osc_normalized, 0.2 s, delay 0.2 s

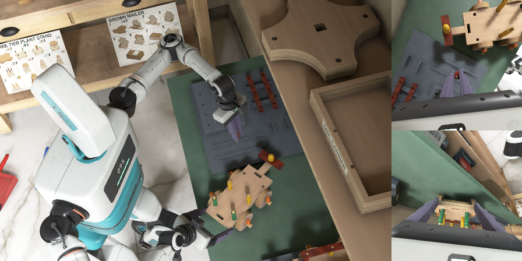R 420 22 61, 31 65 -70, -91 42 0, 110. L 413 351 116, 16 -8 -98, -43 -90 0, 15. Base. Camera 735 -601 1587, -27 52 -81, 95 30 -12

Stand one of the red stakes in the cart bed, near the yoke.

[0.000, 0.000, 0.000, 0.000, 0.000, 0.000, -0.56, 0.190, -0.228, 0.035, -0.007, -0.008, 0.001, 0.90, 0.000, 0.000, 0.000]
